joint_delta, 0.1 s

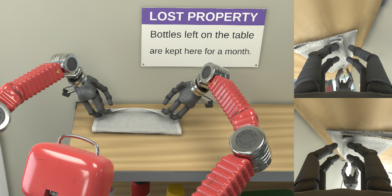R joints -50 134 55 68 -35 66 16, 640 -290 43, 36 56 -75, -93 20 -30, 22, tips 18 -20 146, 18 18 146, -18 17 146, -18 -17 146. L joints 124 3 -122 49 -27 64 23, 648 -63 39, 21 -52 -83, 95 -10 30, 22, tips 18 20 146, 18 -18 146, -18 -17 146, -18 17 146. Torso joints 741. Camera -812 -161 956, 86 -3 -51, -2 -100 2

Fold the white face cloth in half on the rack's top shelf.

R496510522473493525506511t500497500i500506500m500506501r500494501 L501489506462503530494511t500504501i500494501m500494501r500506501
